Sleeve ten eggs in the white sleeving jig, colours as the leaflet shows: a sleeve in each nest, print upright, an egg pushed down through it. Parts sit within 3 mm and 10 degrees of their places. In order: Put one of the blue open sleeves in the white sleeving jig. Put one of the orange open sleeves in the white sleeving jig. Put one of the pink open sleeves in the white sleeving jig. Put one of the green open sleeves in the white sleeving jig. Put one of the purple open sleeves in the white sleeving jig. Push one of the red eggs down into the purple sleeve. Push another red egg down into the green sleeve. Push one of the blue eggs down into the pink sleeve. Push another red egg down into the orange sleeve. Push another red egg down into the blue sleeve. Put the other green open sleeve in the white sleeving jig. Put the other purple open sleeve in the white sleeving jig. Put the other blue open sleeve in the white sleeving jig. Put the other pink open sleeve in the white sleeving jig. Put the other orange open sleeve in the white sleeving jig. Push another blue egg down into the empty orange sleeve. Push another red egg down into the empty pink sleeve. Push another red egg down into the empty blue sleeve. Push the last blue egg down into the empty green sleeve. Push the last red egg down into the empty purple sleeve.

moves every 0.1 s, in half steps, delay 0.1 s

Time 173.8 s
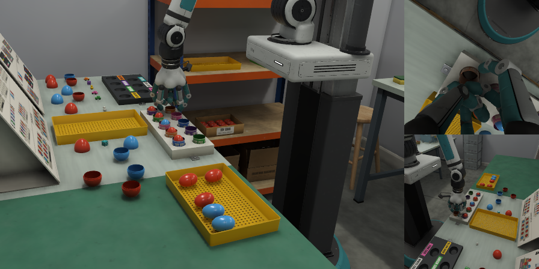C523 R478620589500599512502512401020t500529598i531490646m505488614r494489615l469490647e522467593

R507456479498508499500
R512458458498514499500
R516470432498522499500
R518482411498530499500
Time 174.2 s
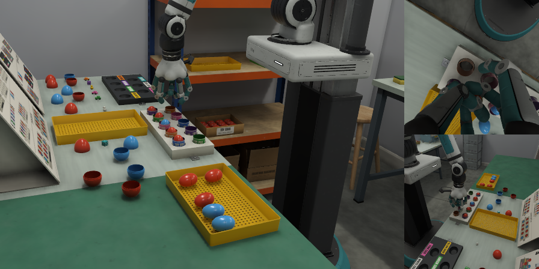C523 R479612584500599511497511401020t500529598i531490646m505488614r494489615l469490647e529462593

R521490404496534499500
R521494404496534499500
R521498408496534499500
R520500412496536499500
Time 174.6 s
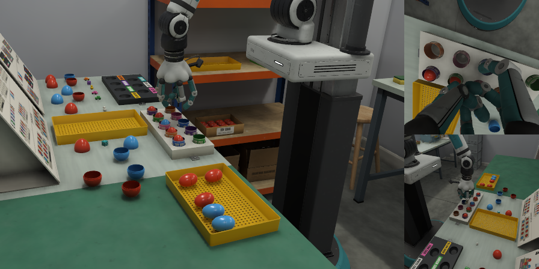C523 R483609564503600509473510404020t500529598i531490646m505488614r494489615l469490647e532462585

R519500416497536497500
R518500418497536497500
R518500420496536499500
R519500422497536497500
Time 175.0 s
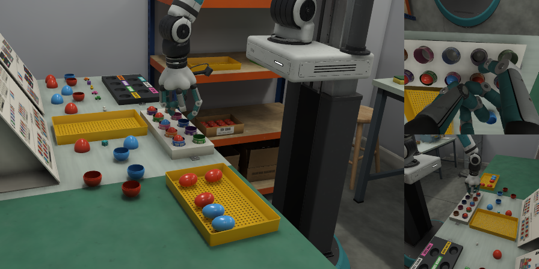C523 R488610544506600507449509415020t500529598i531490646m505488614r494489615l469490647e532465576

R517498421497536497500
R516500423497536497500
R516500423497536497500
R518500424499534496500
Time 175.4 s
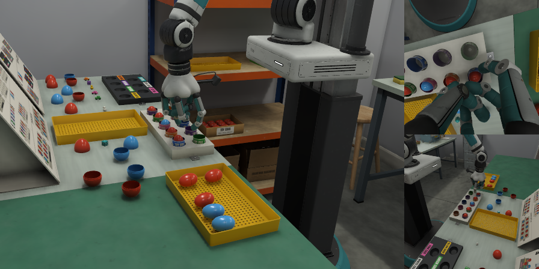C523 R491610526510599503427509432020t500529598i531490646m505488614r494489615l469490647e533469569

R518498424499534496500
R518498424499536497500
R516500423499536497500
R516500423499536496500
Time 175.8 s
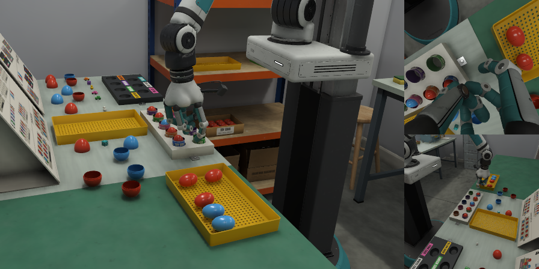C523 R495610509513599500412511454020t500529598i531490646m505488614r494489615l469490647e534473561

R518498424500534494500
R519498422500534494500
R518498418501536496500
R518500418501536496500
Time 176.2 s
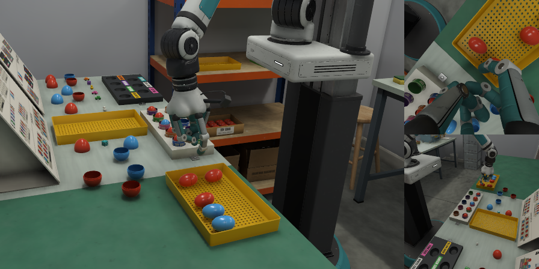C523 R499610491516599497404515479020t500529598i531490646m505488614r494489615l469490647e534479553

R520500414502534494500
R520500412500534494500
R521500408500534494500
R522502406502534494500
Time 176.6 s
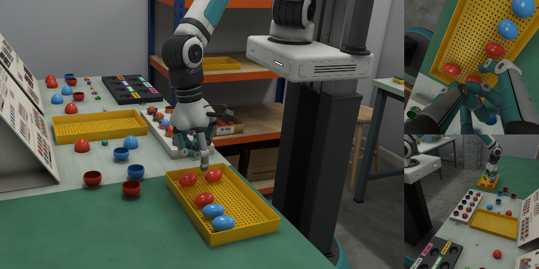C523 R503611472519598495402519505020t500529598i531490646m505488614r494489615l469490647e535488545

R520506412502530494500
R517508421501526496500
R514512437501520496500
R512516456499514497500
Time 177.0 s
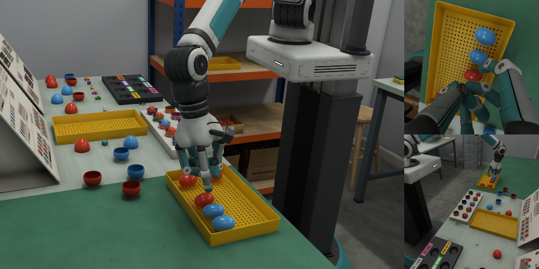C523 R508612452521597493407523528020t500529598i531490646m505488614r494489615l469490647e536501536

R507510479
R501500496498502499500
R499496502
hold
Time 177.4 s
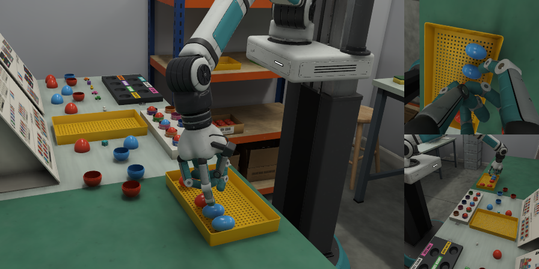C523 R509615446522597491409524534020t500529598i531490646m505488614r494489615l469490647e537508533

R501500503
R501510504500502500500
R500522506500506500500
R501528504
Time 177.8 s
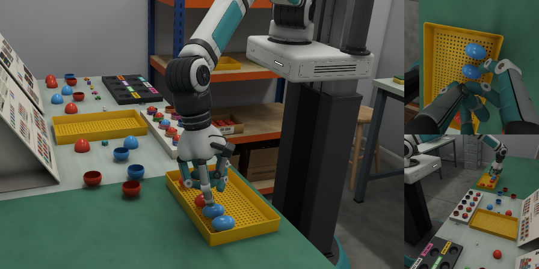C523 R509616446523597491409524534020t500529598i531490646m505488614r494489615l469490647e536509533

R501530504500502500500
R501528503
R501522503
R501514503
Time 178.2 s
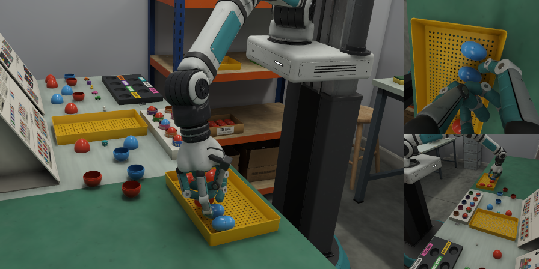C523 R509623446522597491410524537020t500529598i531490646m505488614r494489615l469490647e536512532

R501506503
hold
hold
hold
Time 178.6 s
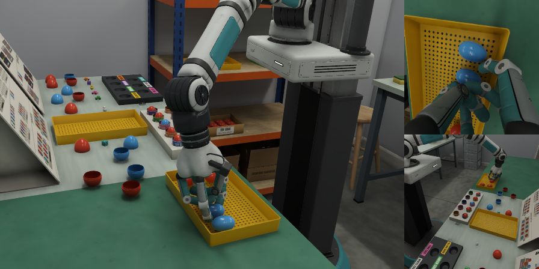C523 R509625446522597491410524537020t500529598i531490646m505488614r494489615l469490647e535514531

Ri492503501l509503501
hold
Ri491503500l510503500
Ri493502499
Ri491502498l506502498
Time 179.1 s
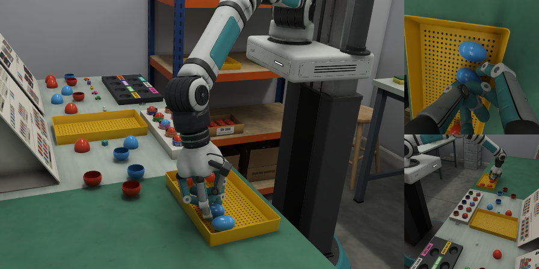C523 R509625446522597491410524537020t500529598i525493648m505488614r494489615l477493648e535514531

Ri488503497l510502496
Ri487502496l513503494
Ri485502495l517503492
Ri483501493l518503491
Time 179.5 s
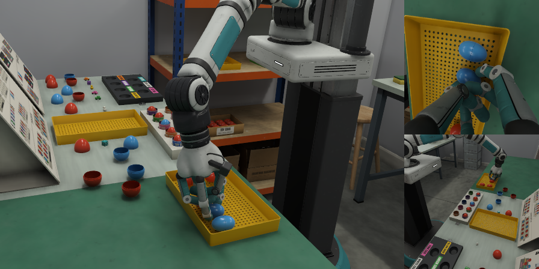C523 R509625446522597491410524537020t500529598i522494648m505488614r494489615l477493648e535514531

Ri481500491l518502491
hold
hold
R501480504
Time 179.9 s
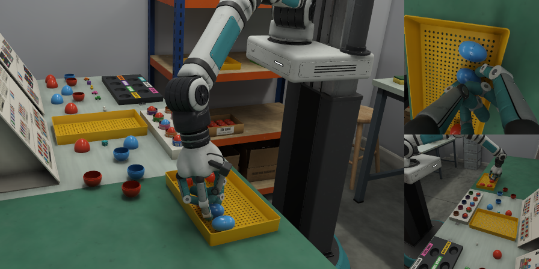C523 R509625446522597491410524537020t500529598i522494648m505488614r494489615l478494648e535514531

R500460506500502500500
R497444516502504501500
R495440534506504502500
R488450563511508504500
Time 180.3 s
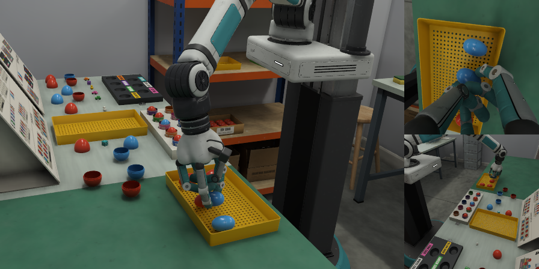C523 R508617448522597492411523539020t500529598i522494648m505488614r494489615l478494648e536508533

R482468589515514505500
R479482603518516504500
R479486605519516506500
R481490605521518507500
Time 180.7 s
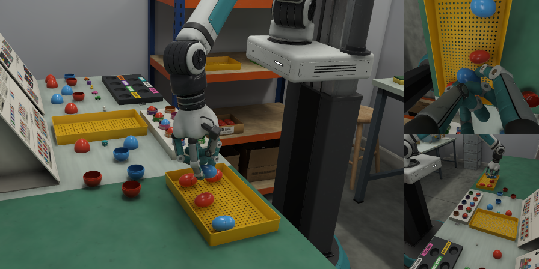C523 R504611468518598500415516550020t500529598i522494648m505488614r494489615l478494648e536494540

R481492605520520509500
R479494605522520509500
R479494605524520510500
R479494605523520512500
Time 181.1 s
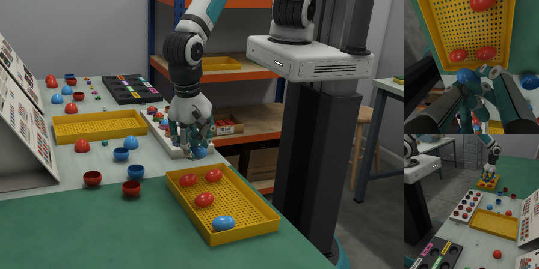C523 R499609490513598513423502563020t500529598i522494648m505488614r494489615l478494648e535484548

R479494605523520514500
R479494605523520514500
R479494605523522514500
R479494605522522516500
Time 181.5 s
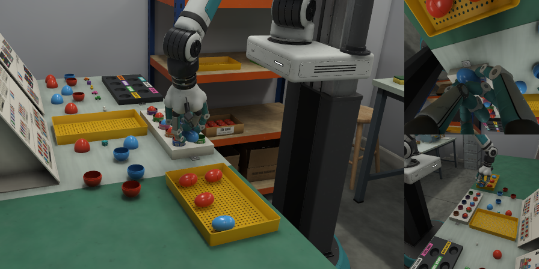C523 R494609513507596527434484573020t500529598i522494648m505488614r494489615l478494648e535478554

R479496605522520518500
R479496603522520518500
R479494605522520518500
R479494605521520519500
